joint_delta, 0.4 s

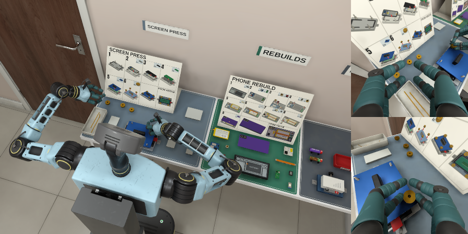R joints 51 43 -70 124 -132 49 -72, 445 24 70, 39 66 -64, 86 -51 1, 2, tips 19 -12 128, 19 6 127, -19 19 131, -19 -19 131. L joints -11 66 25 118 -83 67 -118, 478 314 169, 54 -54 -64, -71 -71 1, 15, tips 19 16 131, 19 -16 131, -19 -16 131, -19 16 131. Torso joints 674. Base. Camera -315 -275 1399, 53 12 -84, 27 -96 3

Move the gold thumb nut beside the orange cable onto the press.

R496499498496496495498500t500500500i500500500m500487496r500512496 L501501499499500499500499t500500500i500500500m500500500r500500500 B500500500
